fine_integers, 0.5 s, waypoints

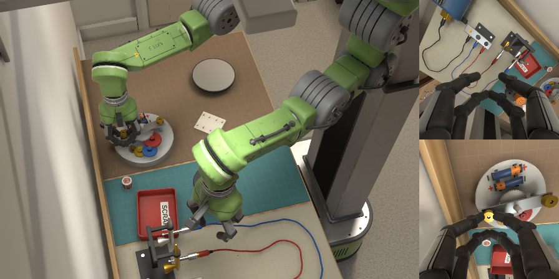R 600 33 81, 0 9 -100, -100 6 1, 12, tips 18 -14 146, 18 14 146, -18 5 146, -18 -4 146. L 456 414 271, -1 -1 -100, 59 -81 0, 30, tips 19 23 146, 18 -23 146, -18 -5 145, -18 5 145. Base. Camera 616 910 1347, -15 -54 -83, -97 26 1
60033,3318,8117,-21090,22420,1017,1177,1834,-1399,14581,1842,1378,14593,-1842,492,14558,-1842,-406,14579,45645,41406,27050,29810,9793,-116,2998,1902,2319,14617,1842,-2279,14636,-1842,-528,14546,-1842,466,14529,0,0,0

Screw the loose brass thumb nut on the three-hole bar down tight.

61414,2434,8198,-7244,29725,309,0,1840,1766,12677,1842,-2793,11729,-1842,-3686,11277,-1842,3791,11154,45578,41385,27085,29811,9794,-109,3048,1898,2327,14586,1842,-2318,14597,-1842,2056,12962,-1842,-2106,12975,-17,-4,-2
